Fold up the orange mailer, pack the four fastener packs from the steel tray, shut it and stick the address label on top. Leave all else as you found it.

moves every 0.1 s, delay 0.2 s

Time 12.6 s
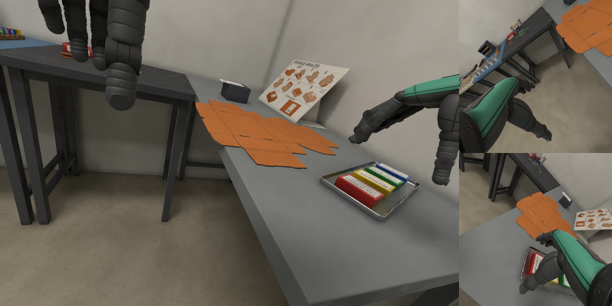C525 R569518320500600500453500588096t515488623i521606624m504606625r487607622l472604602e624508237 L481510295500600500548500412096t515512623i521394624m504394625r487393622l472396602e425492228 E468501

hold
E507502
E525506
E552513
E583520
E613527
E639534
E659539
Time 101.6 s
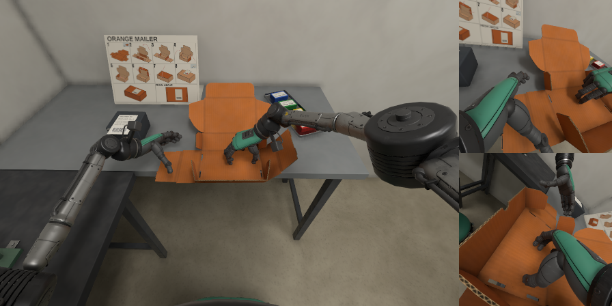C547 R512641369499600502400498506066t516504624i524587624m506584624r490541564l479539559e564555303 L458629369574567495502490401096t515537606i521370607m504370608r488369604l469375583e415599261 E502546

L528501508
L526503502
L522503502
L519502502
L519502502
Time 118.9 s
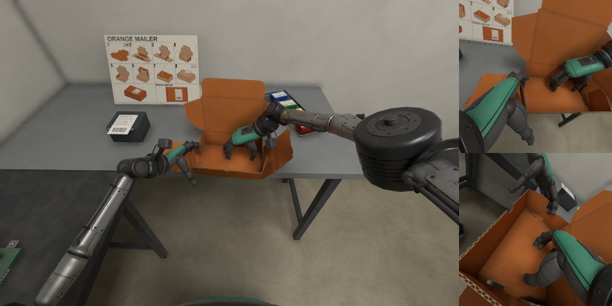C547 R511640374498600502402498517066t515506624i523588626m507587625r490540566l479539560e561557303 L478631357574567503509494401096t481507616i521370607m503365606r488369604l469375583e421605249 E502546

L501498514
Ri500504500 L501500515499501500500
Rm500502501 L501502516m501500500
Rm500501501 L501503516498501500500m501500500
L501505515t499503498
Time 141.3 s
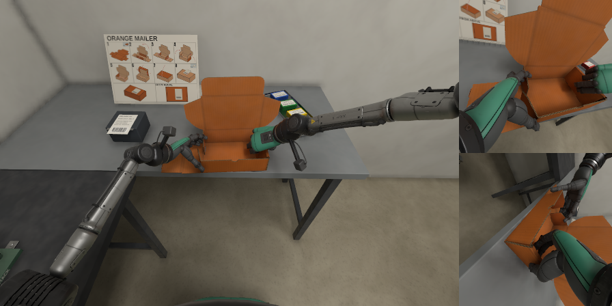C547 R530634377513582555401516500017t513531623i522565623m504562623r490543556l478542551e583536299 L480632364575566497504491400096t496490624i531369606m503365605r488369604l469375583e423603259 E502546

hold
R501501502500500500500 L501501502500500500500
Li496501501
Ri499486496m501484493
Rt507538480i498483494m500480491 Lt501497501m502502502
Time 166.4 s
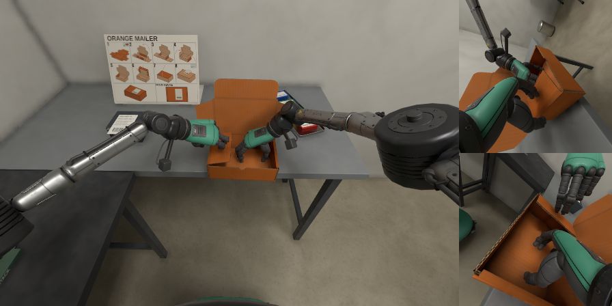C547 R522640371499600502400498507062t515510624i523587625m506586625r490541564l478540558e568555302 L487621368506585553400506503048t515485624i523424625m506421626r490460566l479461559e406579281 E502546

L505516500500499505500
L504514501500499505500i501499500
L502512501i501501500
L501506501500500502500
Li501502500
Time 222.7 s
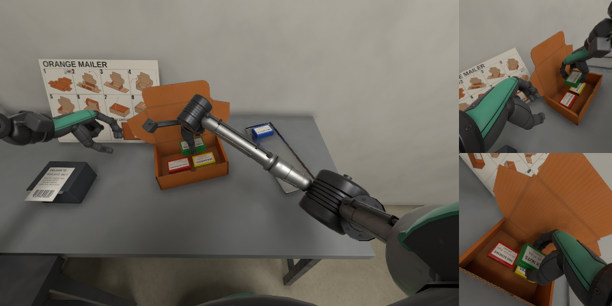C547 R470619365500600499471501596044t515516624i523575625m506576625r490543556l478542551e550589299 L424597348538592513480521404032t515477625i524430625m506429625r490460566l478461559e384570237 E484546

R487499496
hold
hold
hold
hold
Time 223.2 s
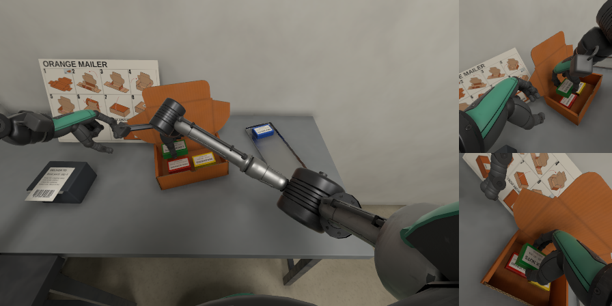C547 R458619363499600499472500596044t515516624i523575625m506576625r490543556l478542551e539587299 L424597348538592513480521404032t515477625i524430625m506429625r490460566l478461559e384570237 E484546

R500512500
R500525499
R501530499
R500524499
R500517500
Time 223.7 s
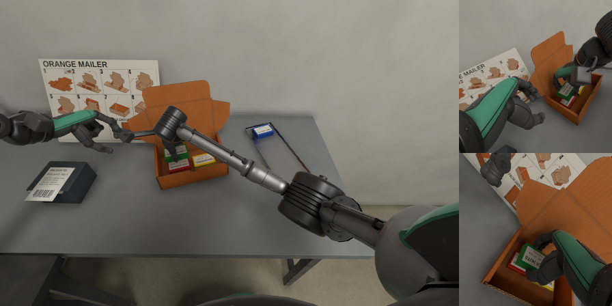C547 R458625363499600499472500596044t515516624i523575625m506576625r490543556l478542551e539588298 L424597348538592513480521404032t515477625i524430625m506429625r490460566l478461559e384570237 E484546

R500511500
R500508500
R500507499
R500504499
hold
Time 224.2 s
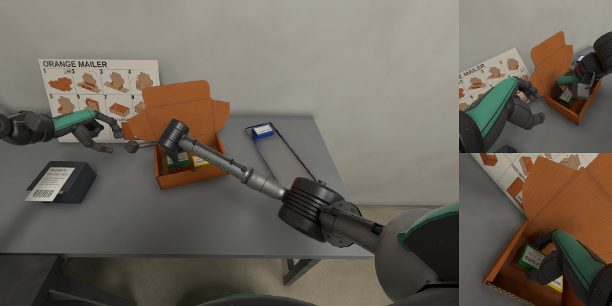C547 R459633363499600499472500596044t515516624i523575625m506576625r490543556l478542551e539590296 L424597348538592513480521404032t515477625i524430625m506429625r490460566l478461559e384570237 E484546

hold
R500501500t501516497i500493499m500492498
R500502500t500505500i500498500m500497500
Rt500499500i500501500m500501500
R500499500t500499500i500501500m500501500
Rt500499500i500502500m500502500
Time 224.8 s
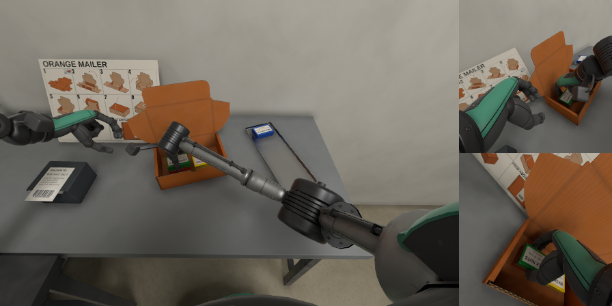C547 R458635363499600499472500596046t514515624i524576625m506576626r490543556l478542551e539591295 L424597348538592513480521404032t515477625i524430625m506429625r490460566l478461559e384570237 E484546

R500497500t500498500i500502500m500502500
R500496500t500495500i500506500m500505500r500499501l500499501
R501492500t500494500i500508500m500507500r500499502l500500503
R501486500r500498506l501498505
R502478500r500499504l501499503
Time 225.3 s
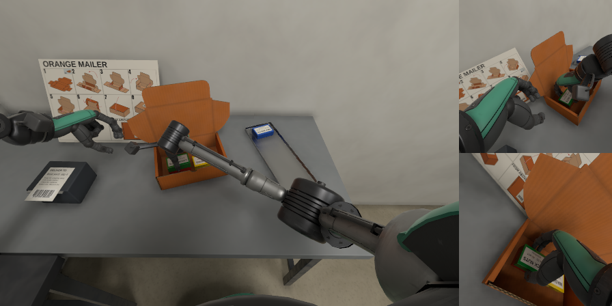C547 R458633363499600499472500596055t514511625i524581625m506581626r490542556l478541552e539590295 L424597348538592513480521404032t515477625i524430625m506429625r490460566l478461559e384570237 E484546

R507468501t501500500r500497504l501498505e507493509
R515461504500499500500m500501500r500498503
R532470509r500499503
R548486512500498499500l500500502
R557497514500498499500r500500502
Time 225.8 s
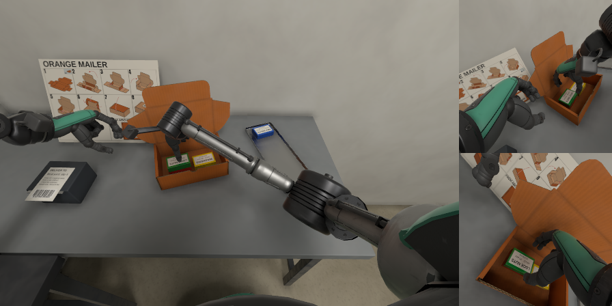C547 R462619364499600500472500596063t515508625i524585625m507585626r491539563l479539558e542588299 L424597348538592513480521404032t515477625i524430625m506429625r490460566l478461559e384570237 E484546

R558500515500498500500r500500502
R557501515499498500500
R557501515499498500500r500501501
R557500514499498500500
R557501514500498500500e541492493
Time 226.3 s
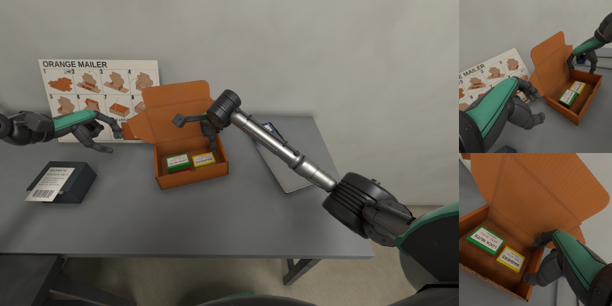C547 R490618371499600500468500595063t515508625i524585625m507586626r491539566l478539560e562590298 L424597348538592513480521404032t515477625i524430625m506429625r490460566l478461559e384570237 E484546

R557500517500498499500
R556501520500498499500
R550504528
R544506536
R536507545
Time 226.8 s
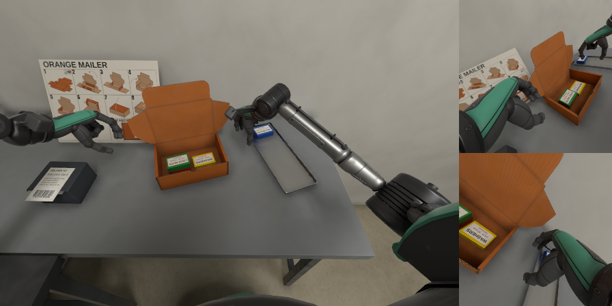C547 R518618379500600500465500594063t515508625i524585625m507586626r491540566l479539560e581586294 L424597348538592513480521404032t515477625i524430625m506429625r490460566l478461559e384570237 E484546

R531508549500501500500
R527509551500502500500
R525508549
R516505532501501499500
hold
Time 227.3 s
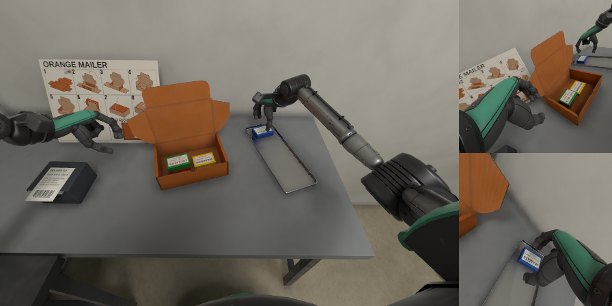C547 R536622402499600499466501594063t515508625i524585625m507586626r491540566l479539560e579580301 L424597348538592513480521404032t515477625i524430625m506429625r490460566l478461559e384570237 E484546

hold
hold
hold
hold
hold
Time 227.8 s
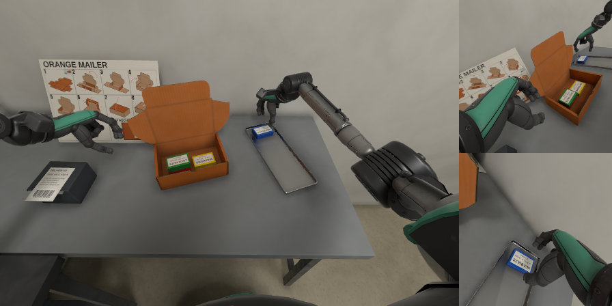C547 R539623407499600500466500594063t515508625i524585625m507586626r491540566l479539560e574577306 L424597348538592513480521404032t515477625i524430625m506429625r490460566l478461559e384570237 E484546

hold
R499500500
hold
hold
hold
R499512499
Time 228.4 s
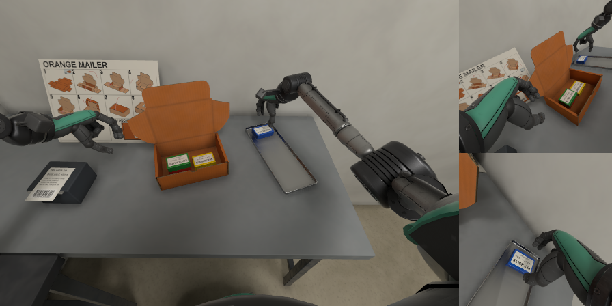C547 R538623407500600500466500594063t515508625i524585625m507586626r491540566l479539560e574577305 L424597348538592513480521404032t515477625i524430625m506429625r490460566l478461559e384570237 E484546

R498524498500501500500
R498529498
R498523499500501500500
R499518499500501500500
R500514499
R500511499
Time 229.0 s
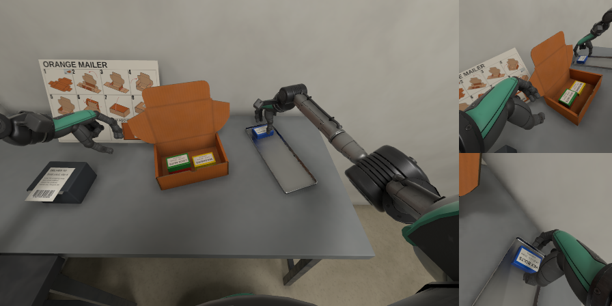C547 R537633407499600499467500595063t515508625i524585625m507586626r491540566l479539560e571579305 L424597348538592513480521404032t515477625i524430625m506429625r490460566l478461559e384570237 E484546

R500510499
R500509499
R501507499
R501504498
hold
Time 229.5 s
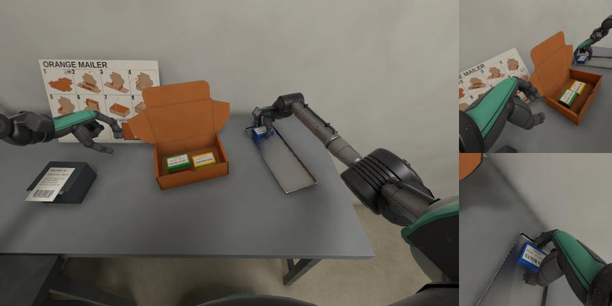C547 R537639406499600499468500595063t515508625i524585625m507586626r491540566l479539560e570580304 L424597348538592513480521404032t515477625i524430625m506429625r490460566l478461559e384570237 E484546

hold
R500500500
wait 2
Rt500505500i500495500m500495500
hold
Ri500495500m500495500
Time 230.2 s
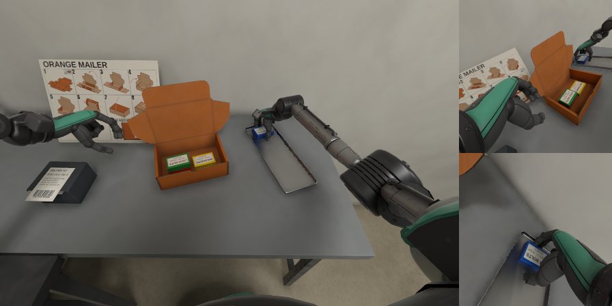C547 R538640406499600500468500595063t515508625i524586625m507586626r491540566l479539560e570581304 L424597348538592513480521404032t515477625i524430625m506429625r490460566l478461559e384570237 E484546

Rt500504500i500495500m500501500
Rt500504500i500495500
Rt500504500i500499500
Rt500504500i500501500
Rt500502500i500498500m500498500
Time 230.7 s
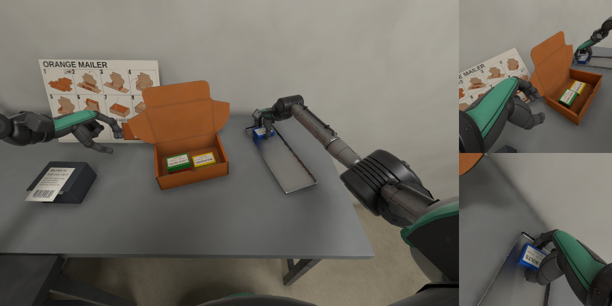C547 R538640406499600500468500595051t515514625i524579625m507583626r491540566l479539560e570581304 L424597348538592513480521404032t515477625i524430625m506429625r490460566l478461559e384570237 E484546

Rt500509499i499494500m500494499r499500498l500500498
Rt501516497i499490499m500491498r500500497l501500497
Rt501519496i499489498m500491498
Rt502520496i499487498m499491498r500500497l501501497
Rr500500497
Rl500500498
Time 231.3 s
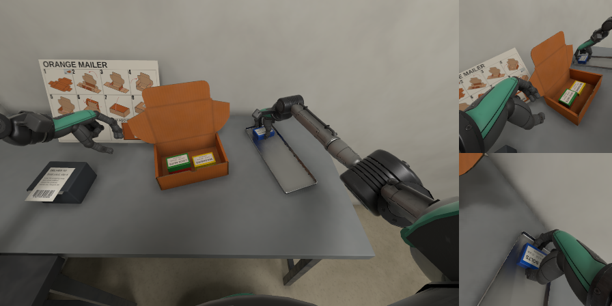C547 R538640406499600500468500595045t515519624i524578625m507579625r491540563l479539557e570581304 L424597348538592513480521404032t515477625i524430625m506429625r490460566l478461559e384570237 E484546

Rr500500497l500500498
hold
R500497500t501520496r500501497l500501498
R500491500
R500480500
R500467500r499501498l500501498
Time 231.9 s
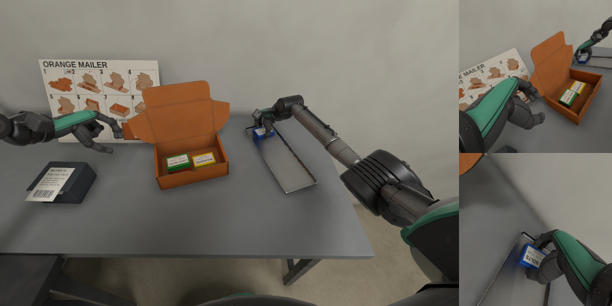C547 R538640406499600500468500595044t515518624i524577625m506579625r491540559l479540554e570581304 L424597348538592513480521404032t515477625i524430625m506429625r490460566l478461559e384570237 E484546

R498458496
R495453489
R488462475500499500500t502520496r500502499
R480477461500498500500e523507484
R473492452499497501500e522511480
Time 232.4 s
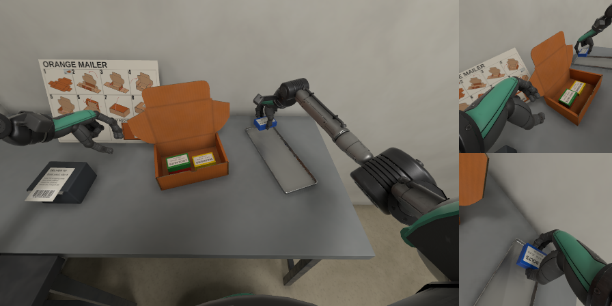C547 R537624404499600500468500595044t515518624i524577625m506579625r490541556l478542551e575579303 L424597348538592513480521404032t515477625i524430625m506429625r490460566l478461559e384570237 E484546

R470497449
R464500454
R457500462
R449500471500501500500
R445501479500502500500
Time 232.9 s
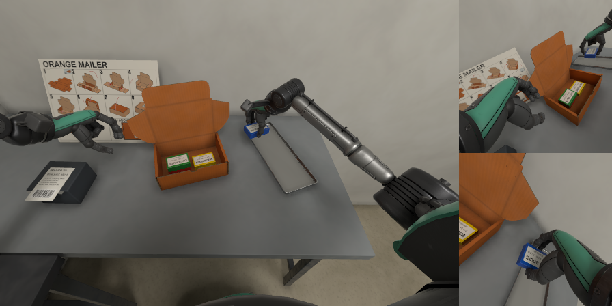C547 R526618385499600500466500594044t515518624i524577625m506579625r490543556l478542551e584584295 L424597348538592512480521404032t515477625i524430625m506429625r490460566l478461559e384570237 E484546

R443501484500503500500
R443501486499503500500
R443500486500503500500
R443500486500503500500
R455500489
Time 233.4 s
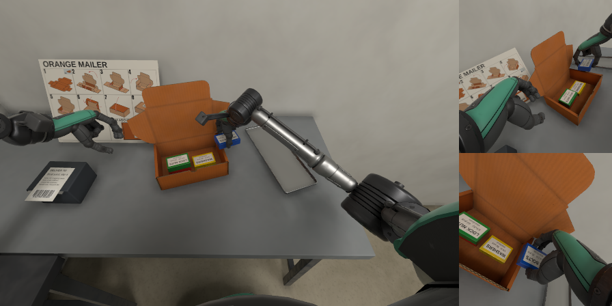C547 R500619373500600500469500595044t515518624i524577625m506579625r490543556l478542551e569589297 L424597348538592513480521404032t515477625i524430625m506429625r490460566l478461559e384570237 E484546

R476499494
hold
hold
hold
hold
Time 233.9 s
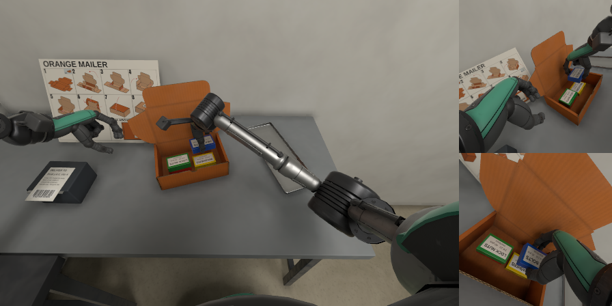C547 R479619369500600499472501596044t515518624i524577625m506579625r490543556l478542551e555590298 L424597348538592513480521404032t515477625i524430625m506429625r490460566l478461559e384570237 E484546

hold
R501499500
hold
hold
hold
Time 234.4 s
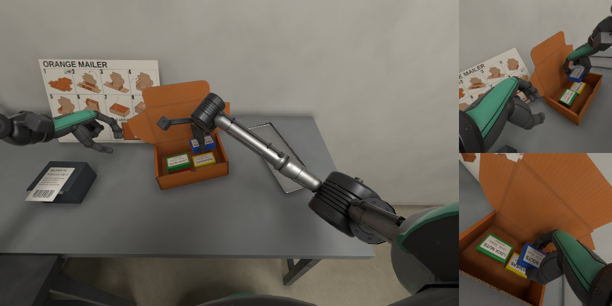C547 R480619369500600499472501596044t515518624i524577625m506579625r490543556l478542551e555590298 L424597348538592513480521404032t515477625i524430625m506429625r490460566l478461559e384570237 E484546

hold
R499512499
R499525499
R500530498500501500500
R500524499e503504496
